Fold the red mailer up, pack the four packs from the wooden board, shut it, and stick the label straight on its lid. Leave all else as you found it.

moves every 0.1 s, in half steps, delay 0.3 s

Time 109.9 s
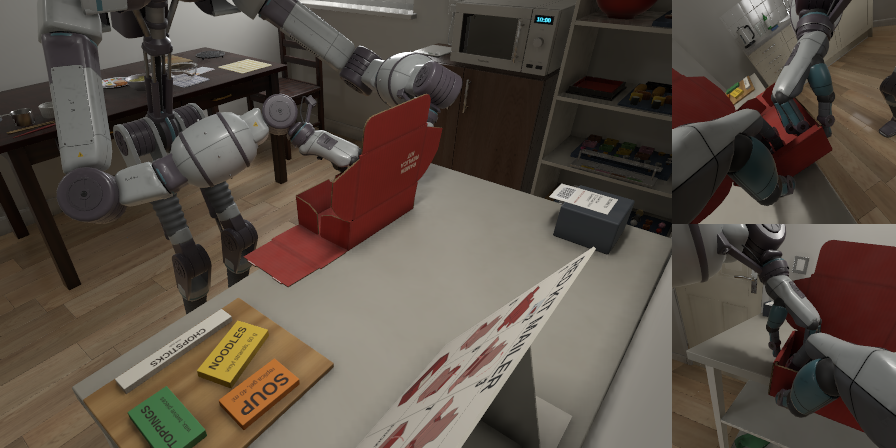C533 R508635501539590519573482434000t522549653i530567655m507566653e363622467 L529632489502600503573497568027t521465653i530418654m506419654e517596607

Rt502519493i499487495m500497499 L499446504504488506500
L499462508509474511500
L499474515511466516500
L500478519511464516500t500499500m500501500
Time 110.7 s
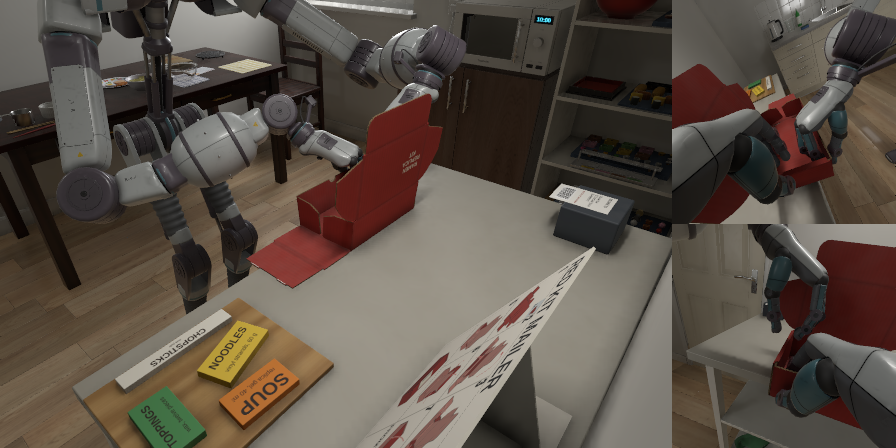C533 R508635501539590519573482434000t522549653i529567655m506567653e363622467 L528613493490599510555497583026t521465653i530419654m506419655e521591609

L502506501488476530500i500504500
Rt502520492i500486494m500496498 L504506499486476531500t500497499i500502500m500502499
Rt502521492 L503506499486476531500t500500499i499500500m500501500
Rt502520492 L502508501486476531500t500501500i500501500m500500499
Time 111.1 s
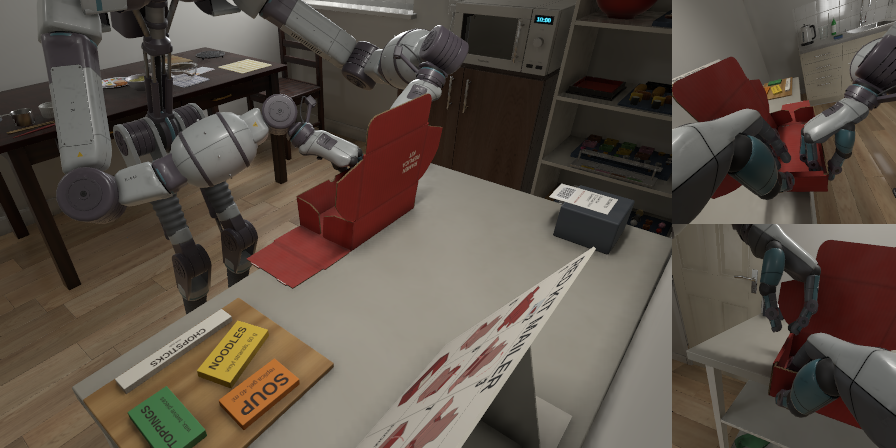C533 R508635501539590519573482434000t522549653i529567654m506567653e363622467 L527612495472596505536505593014t521459653i530424654m506426655e519594614

Rt502519493i500487495 L500508500486476529500t500500501m501500500
L500508500488476530500i500502500m501500500
Rt502520492 L500508500488476532500t500499500m500500501
Rt502519493 L500510500486476531500m499500500
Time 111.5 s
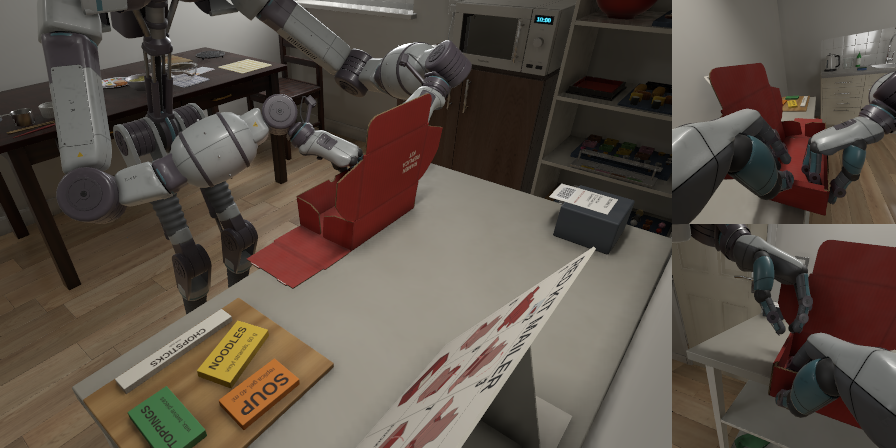C533 R508635501539590519573482434000t522549653i529567654m506567653e363622467 L527612494452587490517520596011t521458653i530426654m506427654e513601619

L501510498486474531500
Rt502520492i500486494 L501508498486474531500
Rt502519493 L501508498486476531500e455536523
L500510500486476529500e453536522
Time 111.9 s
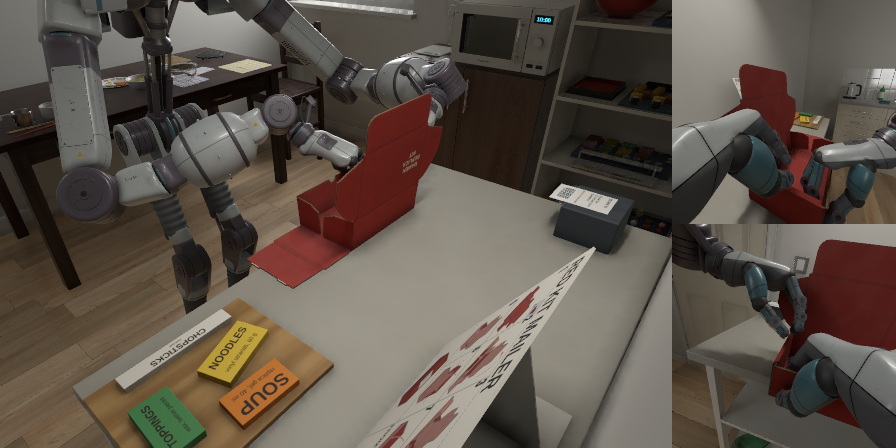C533 R508635501539590519573482434000t522549653i530567655m506567653e363622467 L526613493437573473495531595010t522457653i530427654m506427655e506608625

Rt502521492 L500510500486476529500
Rt502524490i498484493m500495498 L500510500488476532500
Rt503527489i498482492m500494498 L499510497488476532500
Rt502523490i499484493m500495498 L499512496486474531500
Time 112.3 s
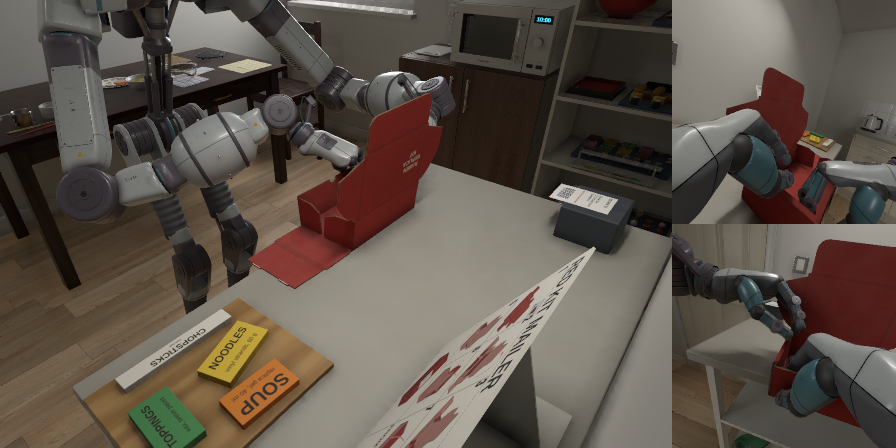C533 R508635501539590519573482434000t522549653i531567654m506567653e363622467 L526614492430555455471536589010t521457653i530427654m505427654e496616629

Rt502519493i500487495m500497499 L497512495486474531500
Rt502520492 L497512495486474531500
Rt502521492i498486494m500496499 L496512492486476529500
Rt502519493i499487495 L494514492486476529500
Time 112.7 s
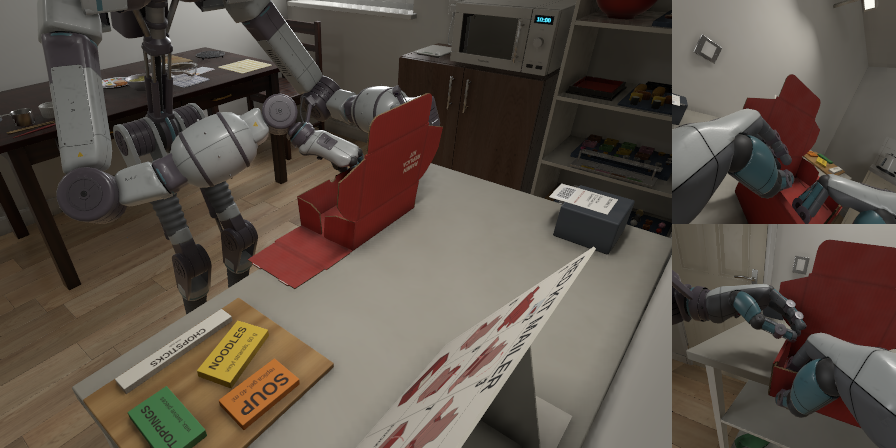C533 R508635501539590519573482434000t522549653i530567654m506567653e363622467 L526615491429534438449535578010t521457653i530427654m505427654e484624631

Rt502520492i499486494 L498508493491482522500
Rt503523491i500484493m500495498
Rt503526489i499483492
Rt503522491i499485493 L500502500
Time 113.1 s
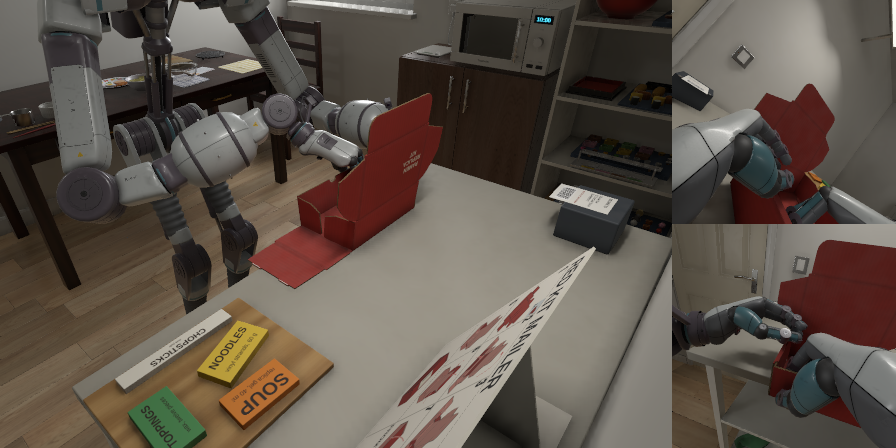C533 R508635501539590519573482434000t522549653i530567654m506567653e363622467 L526617489436514425430529565010t521457653i530427654m505427654e470632631

Rt502520493i499487495m500497499
Rt503523491i499485494m500496499
Rt503526489i499483493m501494498 L498500499
Rt504527488i499481491 L496498501
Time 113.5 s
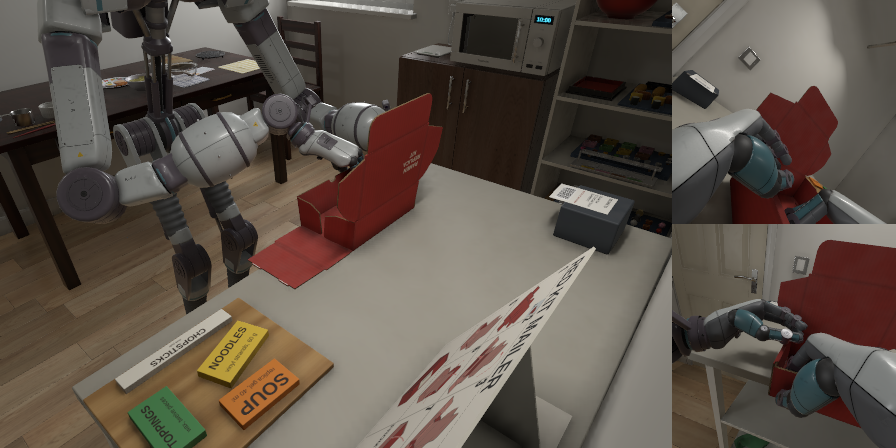C533 R508635501539590519573482434000t522549653i530567654m506567653e363622467 L526616489437512423428528564010t521457653i530427654m505427654e467633630

L496498501
Rm500494497
hold
L500500500
Rt503525489i499483492m500495498
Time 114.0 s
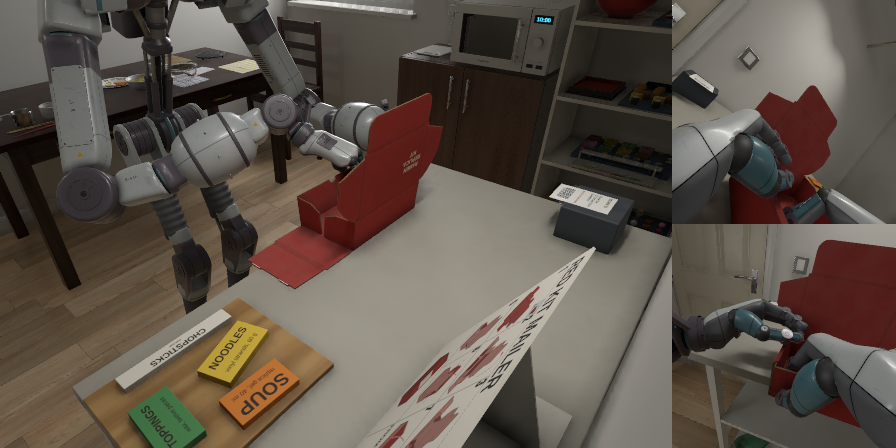C533 R508635501538590519573482434000t522549653i530567654m506567653e363622467 L525616489437512423428528564010t521457653i530427654m505427654e467633631

Rt502519493i499487495m500497499 L503504499
L504514499
L505518497
Rt503522491i500485493m500496498 L503520499
Rt503525490i500483493m500495498 L501518498
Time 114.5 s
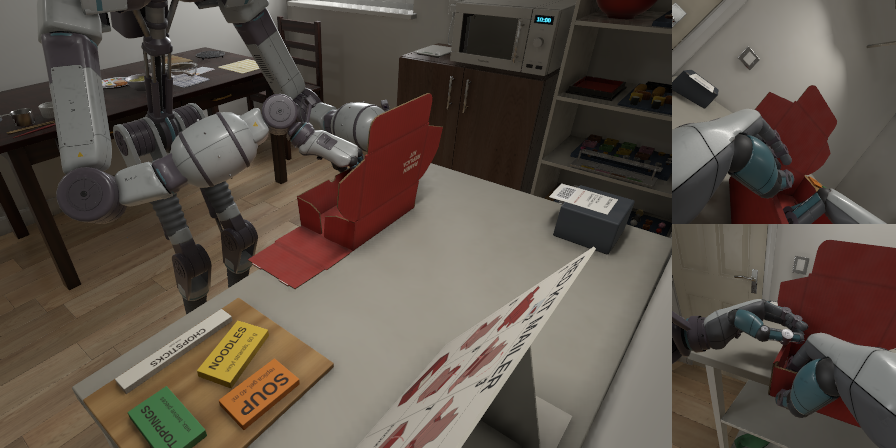C533 R508635501539590519573482434000t522549653i530567654m506567653e363622467 L526617489437512423428528564010t521457653i530427654m505427654e467633631

Rt502519493i499487495m500496499 L500524500
Rt502519493 L501528498t495501500
Rt502521491i498485493 L501532498t493502500m500501500
Rt503524490i499482492m501494498 L503532499t491503500
